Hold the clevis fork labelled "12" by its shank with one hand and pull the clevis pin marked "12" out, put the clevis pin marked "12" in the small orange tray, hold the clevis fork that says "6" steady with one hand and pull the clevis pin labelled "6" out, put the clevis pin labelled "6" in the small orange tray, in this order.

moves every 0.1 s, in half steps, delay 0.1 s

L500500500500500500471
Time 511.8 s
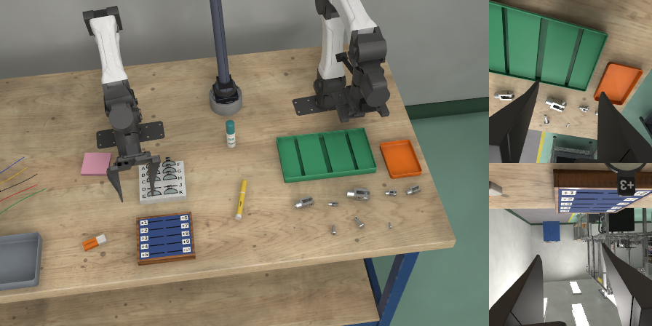C552 R428818475523544413592519535075 L568807534502600501598498518075

L501510488497490495500
L502526467492476490500
L502540449487462485500
L501550436484452480500
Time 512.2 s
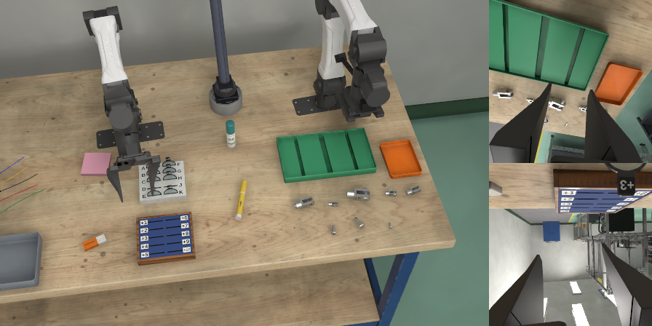C552 R428818475523544413592519535075 L568807533503600500597497522046

L501554430483448477500
L500554426479446476500
L502550426477444476500
L501550428477442478500
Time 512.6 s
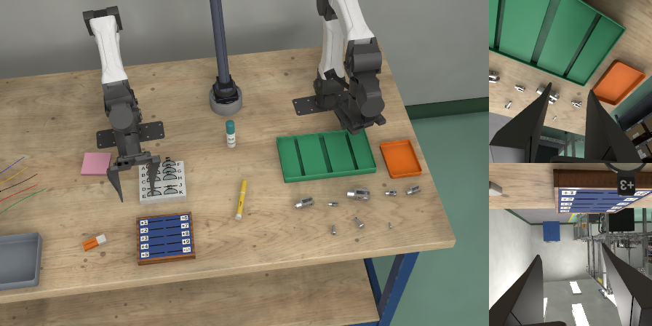C552 R428818475523544413592519535075 L567813526511599495591492542046

L501548430477442478500
L500548432477442478500
L500546434479442478500
L500544434479442478500
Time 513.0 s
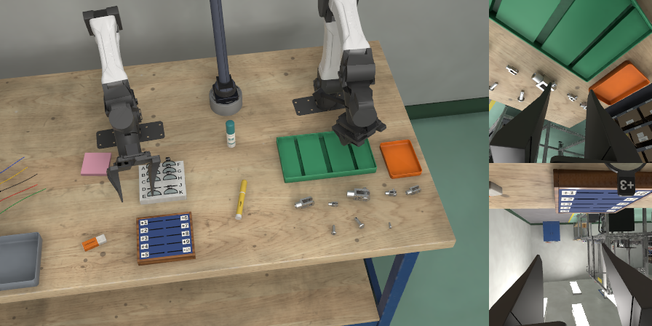C552 R428818475523544413592519535075 L567819518521597490577490562046

L501536430477442478500
L499524421474442479500
L496516423475442477500
L495510429479442476500
